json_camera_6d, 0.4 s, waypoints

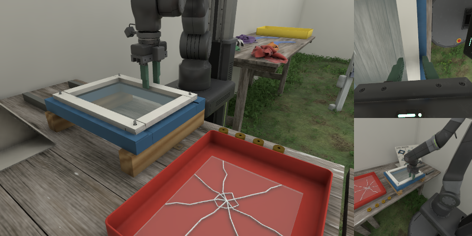R -81 -112 707, -1 89 46, 58 -37 72, 39. Base. Camera 336, 1 -89 -46
{"arm": {"position": [-0.081, -0.112, 0.707], "rotation": [-0.812, -0.275, 0.514, 0.583, -0.373, 0.722], "gripper": 0.039}, "base": [0.000, 0.000, 0.000]}

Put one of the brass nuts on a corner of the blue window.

{"arm": {"position": [-0.058, -0.135, 0.677], "rotation": [-0.870, -0.233, 0.434, 0.493, -0.400, 0.773], "gripper": 0.039}, "base": [0.000, 0.000, 0.000]}
